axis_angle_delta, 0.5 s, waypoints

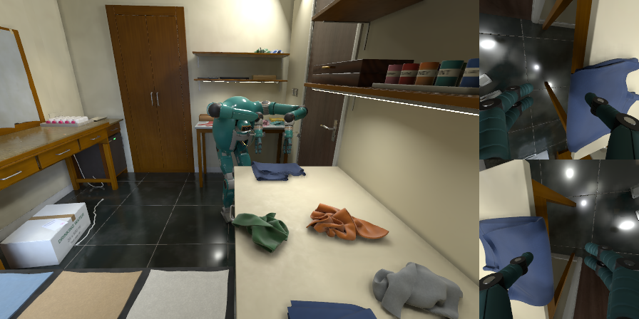R 514 -70 870, 33 -12 -94, -87 36 -35, 79, tips 0 -49 145, 12 47 147, -12 47 147. L 592 115 867, 29 -17 -94, 85 -40 34, 79, tips 0 49 145, 12 -47 146, -12 -48 146. Base. Camera 1731 -801 1347, -84 41 -36, 43 90 1

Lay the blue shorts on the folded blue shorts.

right position: -0.3 -0.5 -1.9; rotation: -0.34 -0.94 0.03 21.6; gripper: 7.9; thumb: 0.0 0.0 0.0; index: 0.0 0.0 0.0; middle: 0.0 0.0 0.0
left position: -0.2 0.1 -1.9; rotation: -0.50 -0.86 -0.03 22.0; gripper: 8.0; thumb: 0.0 0.0 0.0; index: 0.0 0.0 0.0; middle: 0.0 0.0 0.0
base: 0.0 0.0 0.0
